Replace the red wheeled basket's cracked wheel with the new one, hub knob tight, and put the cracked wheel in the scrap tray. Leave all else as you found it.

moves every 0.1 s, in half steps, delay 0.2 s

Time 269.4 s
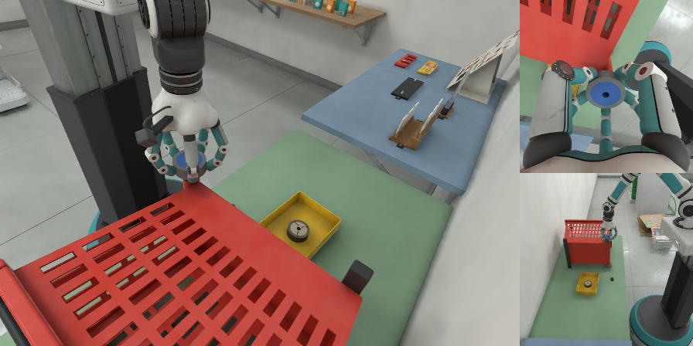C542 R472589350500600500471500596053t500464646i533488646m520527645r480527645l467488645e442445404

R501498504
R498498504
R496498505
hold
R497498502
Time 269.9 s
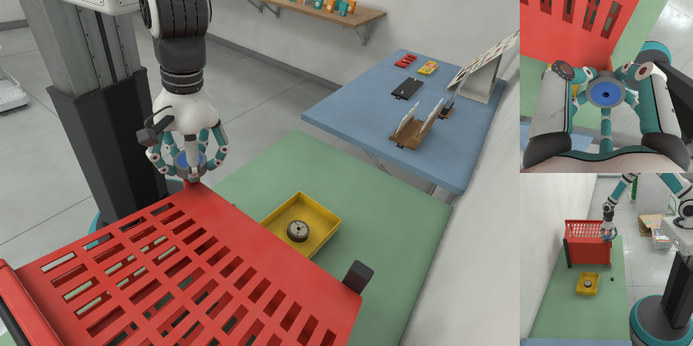C542 R472589351500600500471500596053t500464646i533488646m520527645r480527645l467488645e442445404

R497498499
R497502499
R498506501
R498510501l522504492
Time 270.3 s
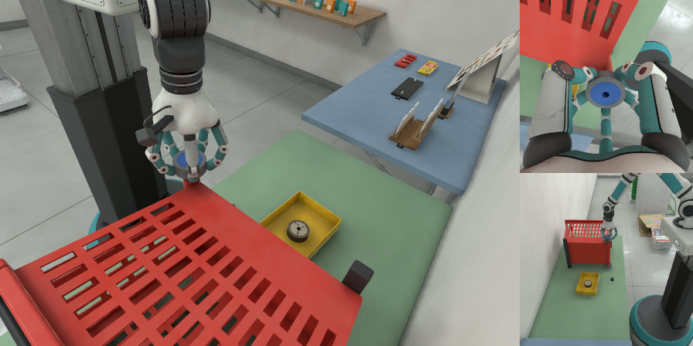C542 R472589351500600500471500596053t500464646i533488646m520527645r480527646l467488645e442445404

R498510501
R498508501
R498508501
R498508501
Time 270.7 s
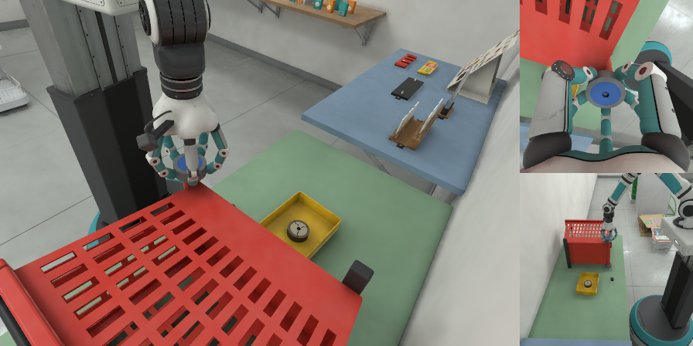C542 R472592350500600500471500596053t500464646i533488646m520527645r479527646l467488646e442446403

R498508501
R498510501
R498508501
R498504501m490484493l522504491
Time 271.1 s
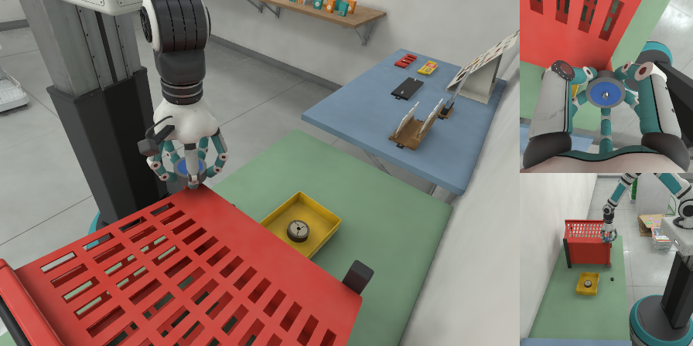C542 R472594350500600500471500596053t500464646i533488646m520527645r479527646l467488646e443448402

hold
hold
R498498501
hold
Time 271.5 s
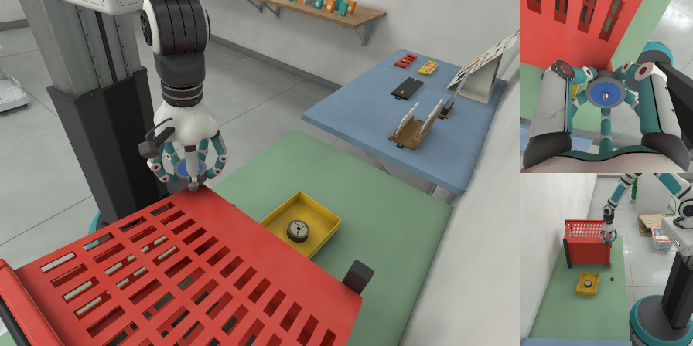C542 R472594350500600500471500596053t500464646i533488646m520527646r479527646l467488646e443448401

hold
hold
R498498501
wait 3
R498500501500504500500t500515495i480504492m491486494r510486494l521504492
R498504501500508500500t500507498i491502497m496493498r505494498l510502497
Rt500499500i500500501m499500500r500499500l500500501
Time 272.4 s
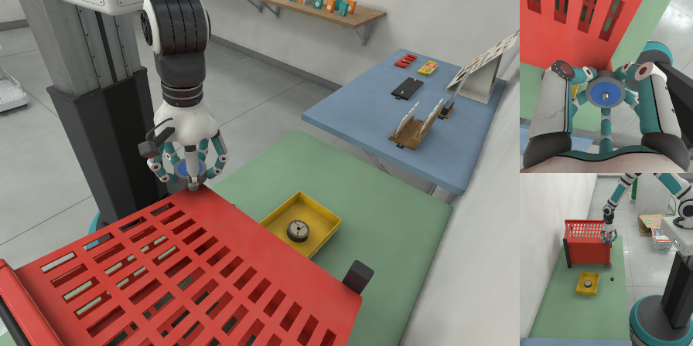C542 R472594350500600500471500596053t500464646i533488646m520527646r479527646l467488646e443448401

Ri501500500m500501500r499500500l500499500
Rt500499500l499499500
Rt500499500i500500499m500501500r499500500
R498498501t500498500i501500500m501501500r499501500l499499500
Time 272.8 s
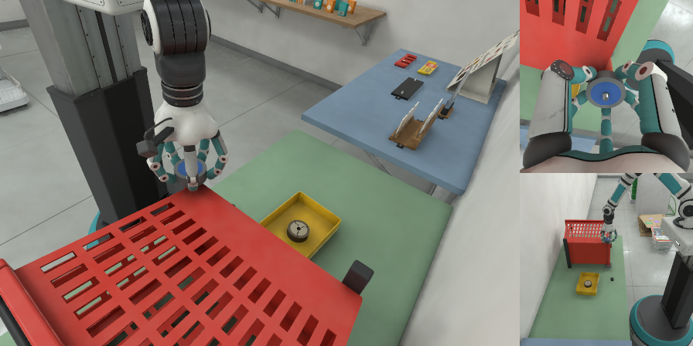C542 R472594350500600500474500597056t500462646i534487646m521528646r479528646l465488647e443448401

R498492501t500494500i506498500m504505500r496506500l494498500
R498474501500496500500t500491500i512497500m507510500r493511500l489497500
R501454504500494500500t500490500i512497500m507510500r493511500l489497500
R511434519t500494500l493499500
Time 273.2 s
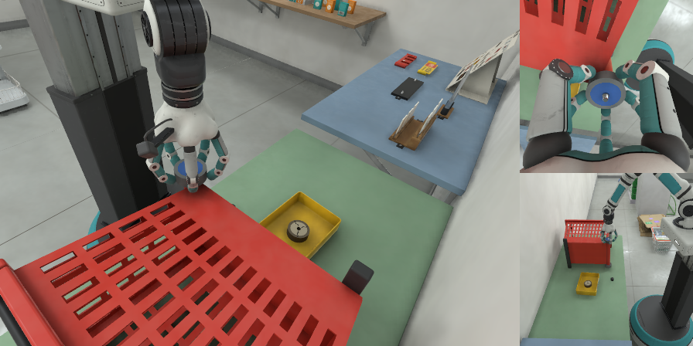C542 R472594350500600500474500597060t500460646i536487646m522530646r477530646l463487647e443448401

R523422537
R536420555m501502500
R544434567l499500500
R545480571
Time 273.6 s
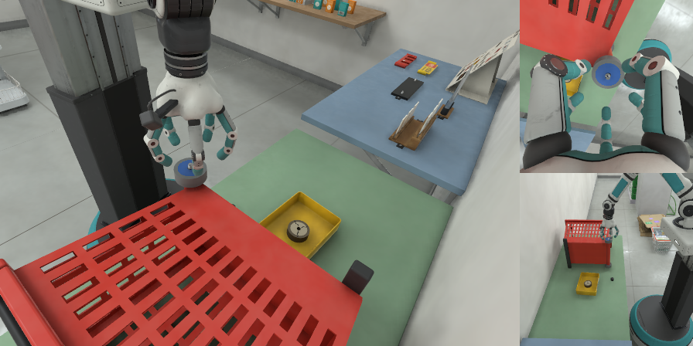C542 R474582354500600500471500596082t500451646i547484646m529539646r471540646l453485647e441440409

R542530571
R533570558
R521592544
R511602534
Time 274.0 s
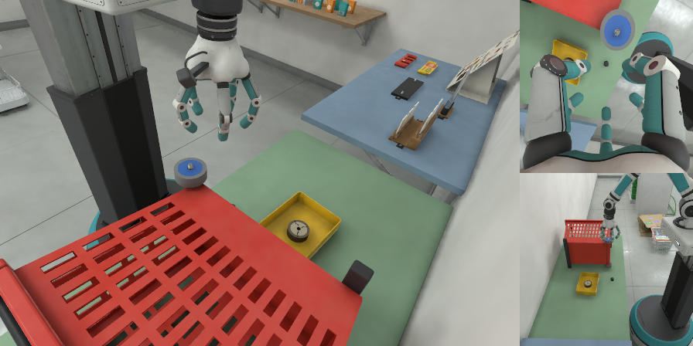C542 R484577368500600500472500596083t500451646i548484646m529540646r470541646l453485647e444435418

R508604529
R505604525
R504604524
R503604522
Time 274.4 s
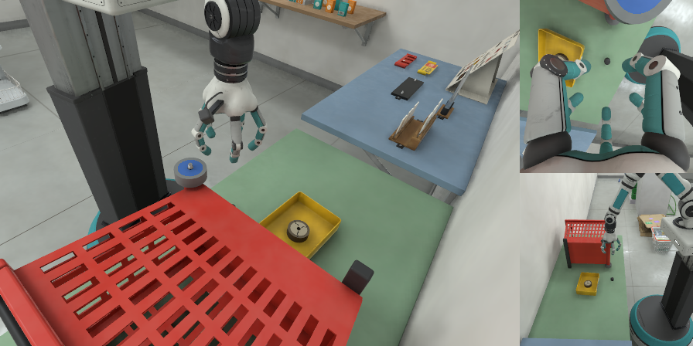C542 R488598376499600500471499596083t500451646i548484646m529540646r470541646l453485647e455446412

R503606522
R502606520
R504604519
R503600518
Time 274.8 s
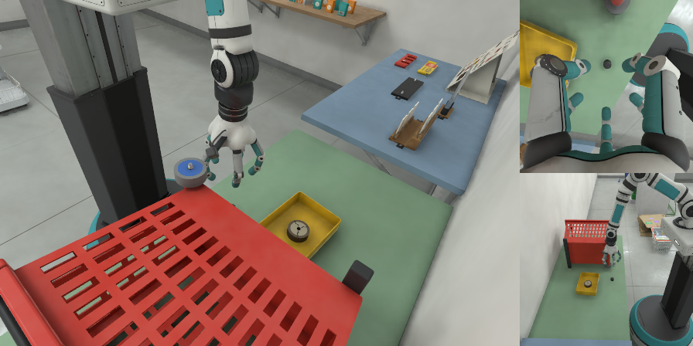C542 R489621381499600501471499596083t500451646i548484646m529540646r470541646l453485647e465462405

R503592518
R500572514
R500548510
R499522506
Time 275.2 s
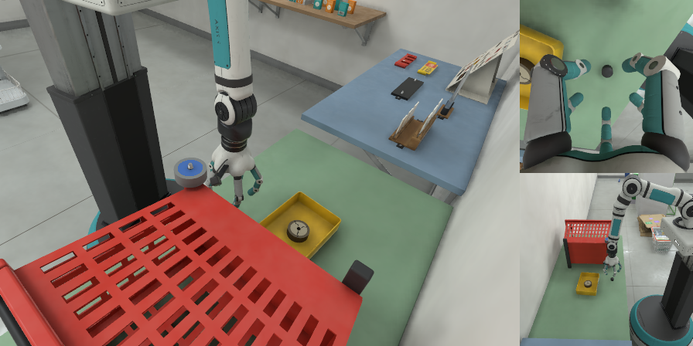C542 R490643385500600501472499596083t500451646i548484646m529540646r470541646l453485647e472481401

hold
R498498501
hold
R497502499t500501500i499501500m499499500r501499500l502501500
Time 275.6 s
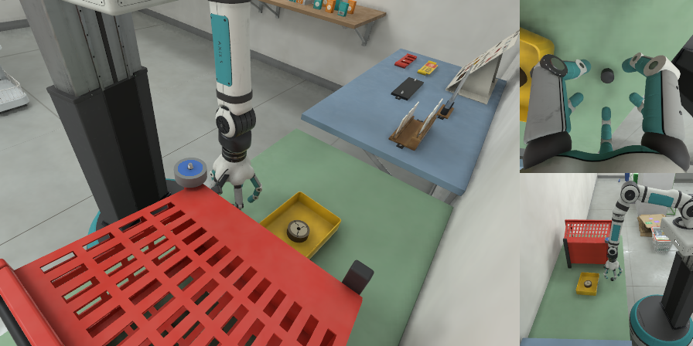C542 R490650386500600500472500596083t500451646i548484646m529540646r470541646l453485647e474487401

R496514501t500505500i496502500m497496500r503496500l505502500
R496528501t500508500i492503500m495493500r505493500l508503500
R496540501t500510500i490503500m494491500r506491500l510503500
R497544499t500511500i489503500m493491500r507491500l511503500
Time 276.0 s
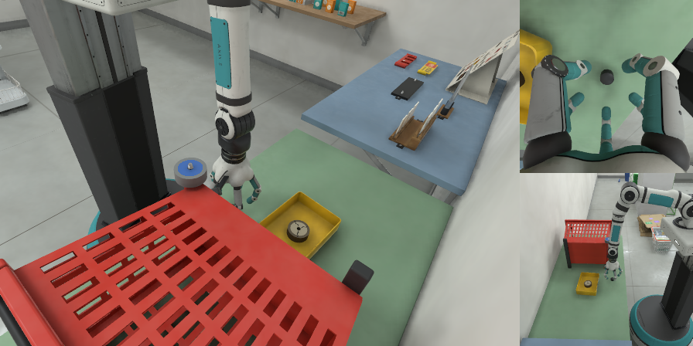C542 R490652386500600500471500596079t500453646i546485646m528538646r472539646l455486647e474489401

R497536499t500511500i490503500m493491500r507491500l512504500
R498522501t500511500i490503500m493491500r507491500l512504500
R498510501t500511500i490504500m493490500r507491500l512504500
Rt500511500i490504500m493490500r507490500l511504500
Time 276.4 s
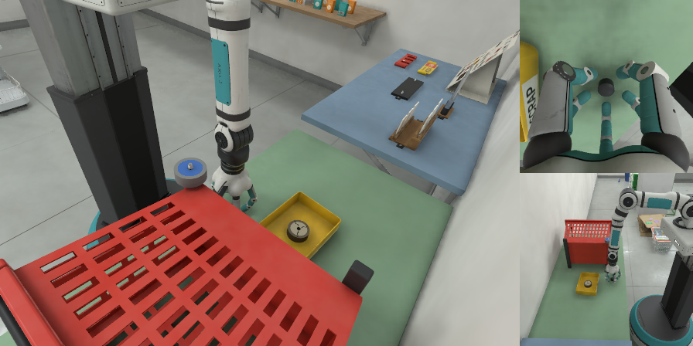C542 R490660386500600500471500596053t500466646i534489646m520528646r479528647l468489647e475497400

Rt500510500i489504500m494491500r507491500l505502500
Rt500504500i491503500m497496500r503496500l506502500
Rt500503500i495501500m498497500r503496500
Rt500502499i498500499m498497498r502497498l504501498
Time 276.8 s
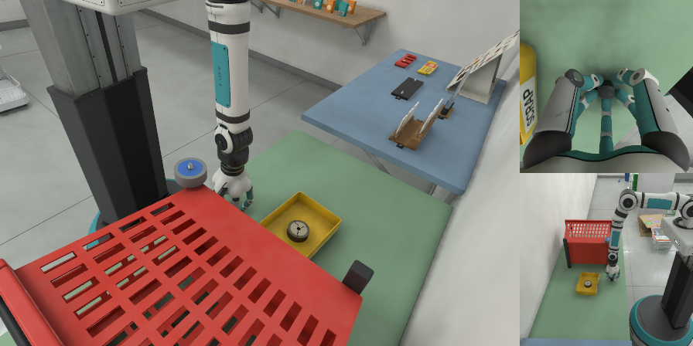C542 R490661386500600500471500596027t500479646i523493647m513518647r487518647l478493647e475498400

Rt500508496i491503494m493490494r507490494l511503494
Rt500513493i484505490m488484489r511485489l517505489
Rt500514492i482506488m487483488r512484488l519506488
R500496500i483506490m488484489r511484489l518506489
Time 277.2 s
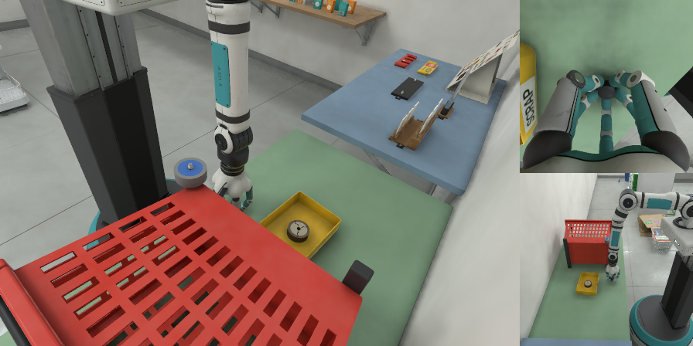C542 R490661386500600500472500596023t500481646i519494645m512516646r489516646l482494646e475498400

R499480498
R499458498
R498432497l517507490
R498414494
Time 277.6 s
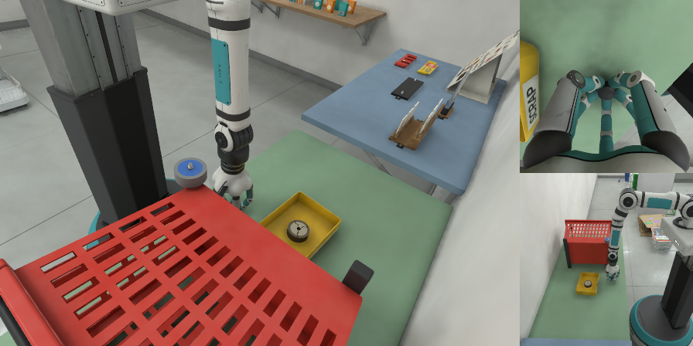C542 R490659386500600500472500596021t500481645i518494645m511515646r489515645l482494645e475497400

R498402490
R498398487
R497396485
R497396485
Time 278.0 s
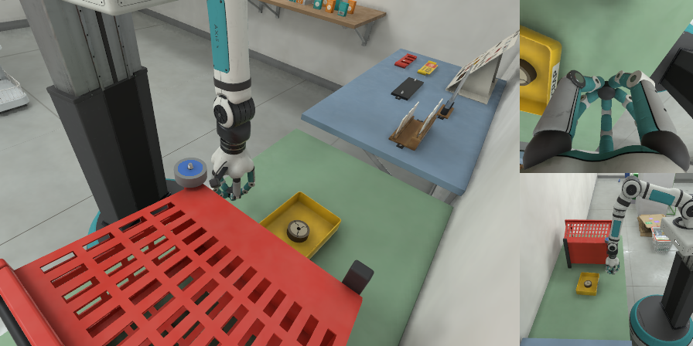C542 R490640384500600500471500596021t500482645i518494645m511515646r489515645l482494645e472481401

R496396483
R495396482
R492398479
R492398474i484506491m489483488
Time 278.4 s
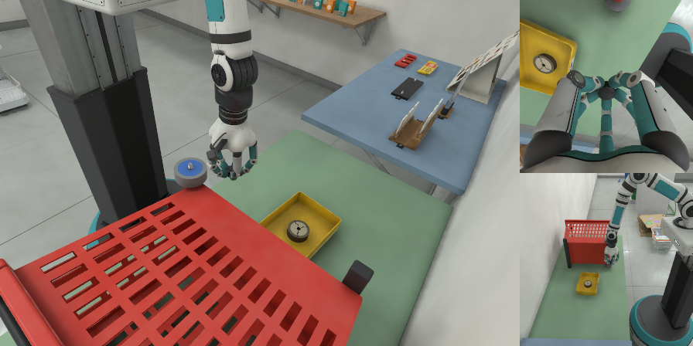C542 R489618381500600500472500596021t500482645i518494645m511515646r489515645l482494645e465462406

R488400469
R483404465
R475410457
R471416447
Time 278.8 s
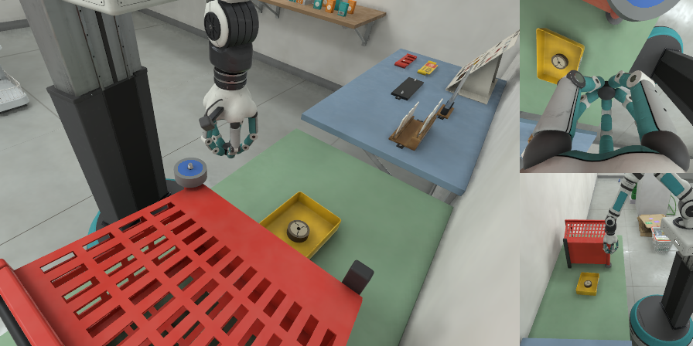C542 R487597375500600500471500596021t500481645i518494645m511515646r489515645l482494645e455446412

R459436434500498500500
R450458425
R449482423
R452502431
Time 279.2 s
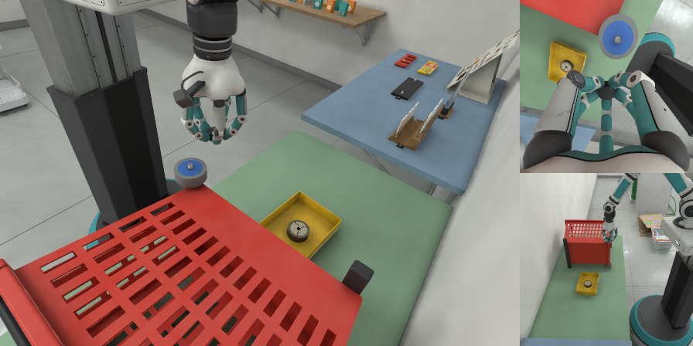C542 R480581363501600500471500596021t500481645i518494645m511515646r489515645l482494645e444438414

R466520455
R484528480
R495518496
R498506501
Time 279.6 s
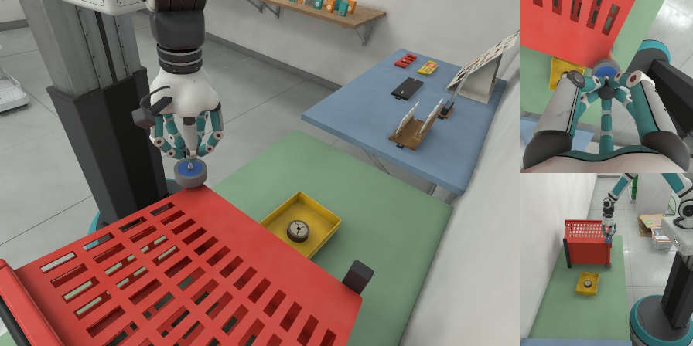C542 R472583350501600501471499596021t500481645i518494645m511515646r489515645l482494645e440441408

hold
hold
hold
hold
R499500503
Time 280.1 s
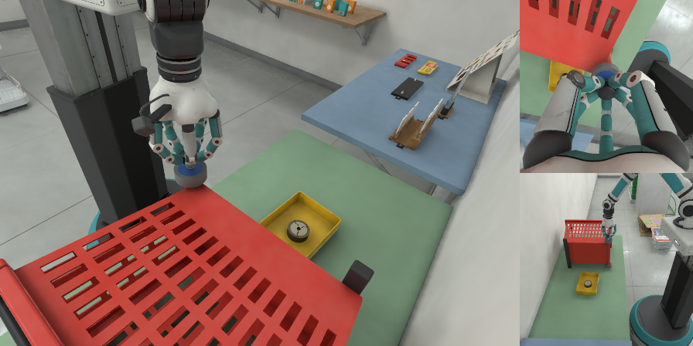C542 R472584350500600500471500596021t500481645i518494645m511515646r489515645l482494645e440442406

R499504503t500514493i485507491r510484490l516507491
R498506501
R498508501
R498508501
R498508501
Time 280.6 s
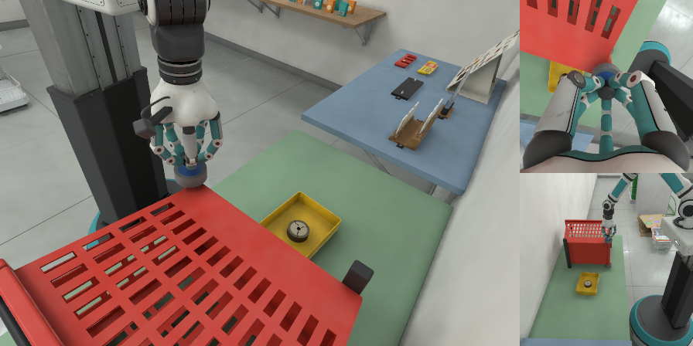C542 R472586350500600500471500596021t500482646i518494645m511515646r489516645l482494645e441443406

R498508501
R498508501
R498506501
hold
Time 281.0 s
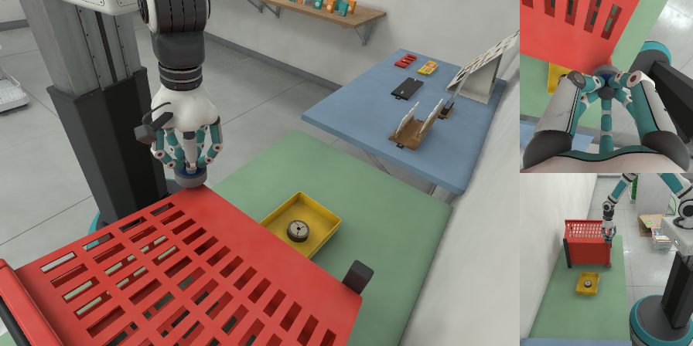C542 R472588350500600500471500596021t500482646i518494645m511515646r489516646l482494646e441444404

R498498501
hold
hold
hold
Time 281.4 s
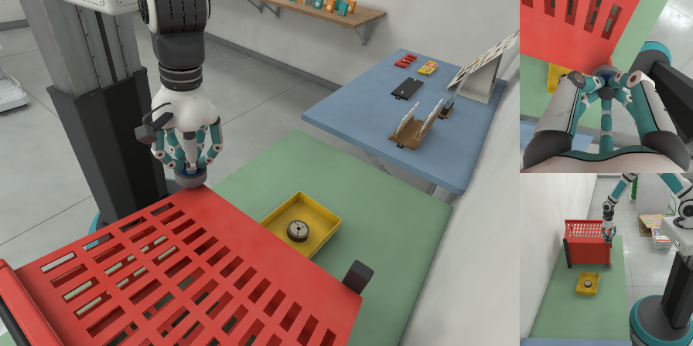C542 R472588350500600500471500596021t500482646i518494645m511515646r489516646l482494646e441444404

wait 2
R497502502500516500500
R497504502500538500500
R498504501500566500500t500514491i486506492
R498504501500592500500
R498504501500604500500
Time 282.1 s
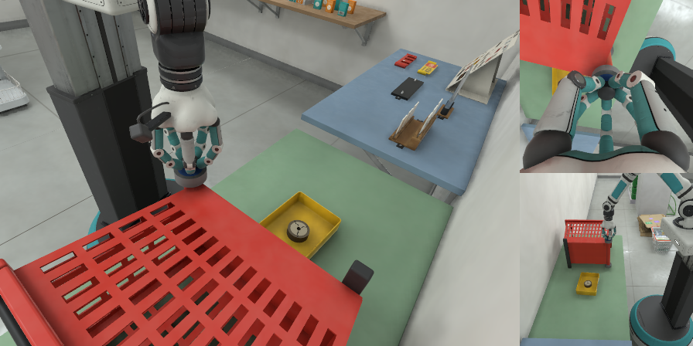C542 R472588350500600500483500599021t500482646i518494645m511515646r489516646l482494646e441444404

R498504501500606500500
R498504501500606500500
R498504501500606500500
R498504501500606500500
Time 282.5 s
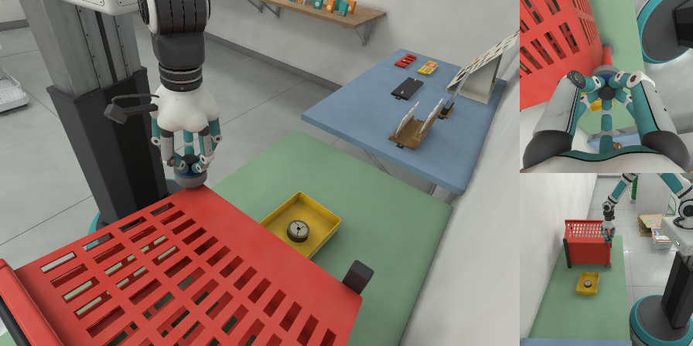C542 R472588350500600500551500586021t500482645i518494645m511515646r489516646l482495645e441444404

R498504501500606500500
R498504501500608500500
R498504501500608500500
R498504501500606500500
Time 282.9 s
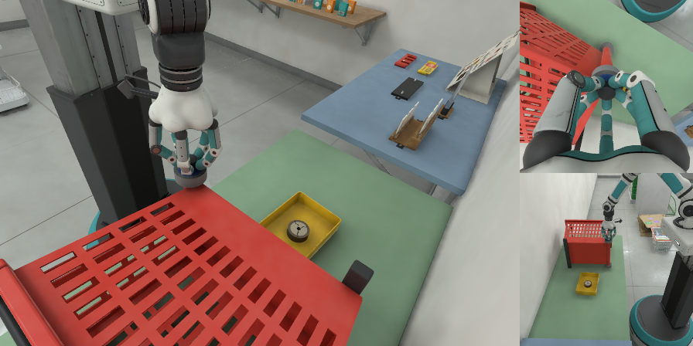C542 R472588350500600500597500526021t500482645i518494645m511515646r489516646l482495645e442444404

R498504501500606500500
R498504501500606500500
R498504501500606500500
R498504501502606499500
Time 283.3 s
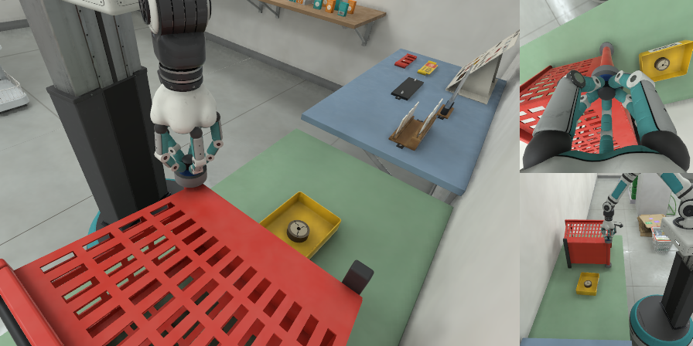C542 R472588350500600500587500450021t500482645i518494645m512515646r489516646l482495645e442444404

R498504501502606499500
R498504501500608500500
R498504501500608500500m488483488r509483489l516505491
R498504501500606500500
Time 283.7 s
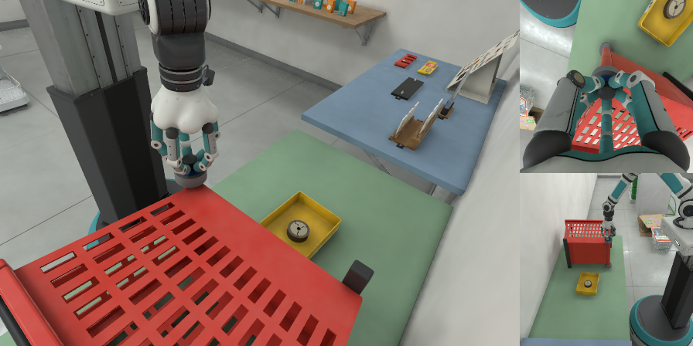C542 R472588350500600500527500404021t500482645i518494645m511515646r489516646l482495645e442444404

R497504499500606500500
R497504499500606500500
R498504501500606500500
R498504501500606500500
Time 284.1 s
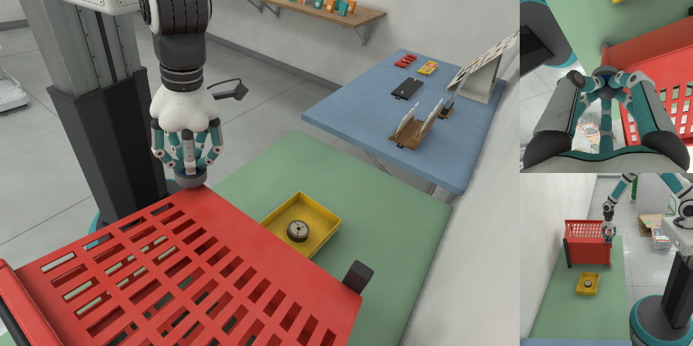C542 R472588350500600500452500412021t500482645i518494645m511515645r489515645l482494645e442445404

R498504501499608498500
R498504501499608498500
R497504499500606500500
R497504499500606500500
